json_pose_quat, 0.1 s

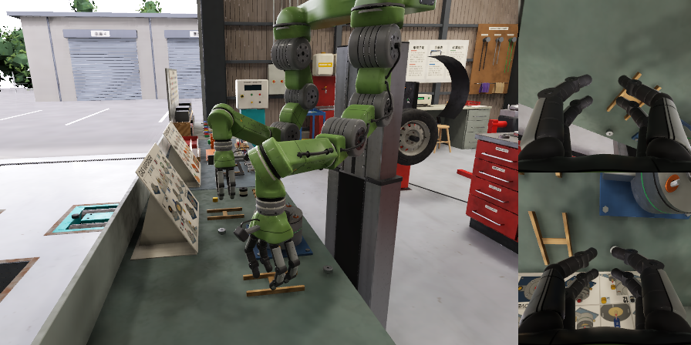R 408 -103 127, 2 8 -100, 30 95 9, 20, tips 19 -18 147, 18 18 147, -18 18 147, -18 -18 147. L 514 355 100, -1 0 -100, 18 -98 0, 37, tips 19 27 146, 18 -26 147, -18 -26 147, -18 27 146. Base. Camera 863 918 519, -48 -83 -28, -87 50 -1
{"right": {"position": [0.408, -0.103, 0.127], "rotation": [0.004, 0.150, 0.988, 0.043], "gripper": 0.020, "thumb": [0.019, -0.018, 0.147], "index": [0.018, 0.018, 0.147], "middle": [-0.018, 0.018, 0.147], "ring": [-0.018, -0.018, 0.147]}, "left": {"position": [0.514, 0.355, 0.100], "rotation": [0.002, 0.996, 0.089, -0.003], "gripper": 0.037, "thumb": [0.019, 0.027, 0.146], "index": [0.018, -0.026, 0.147], "middle": [-0.018, -0.026, 0.147], "ring": [-0.018, 0.027, 0.146]}, "base": [0.000, 0.000, 0.000]}

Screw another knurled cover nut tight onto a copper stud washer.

{"right": {"position": [0.437, -0.152, 0.120], "rotation": [0.005, 0.163, 0.986, 0.036], "index": [0.018, 0.019, 0.147]}, "left": {"position": [0.514, 0.354, 0.100], "rotation": [0.001, 0.996, 0.089, -0.003], "gripper": 0.038, "index": [0.018, -0.027, 0.146], "middle": [-0.018, -0.027, 0.146]}}
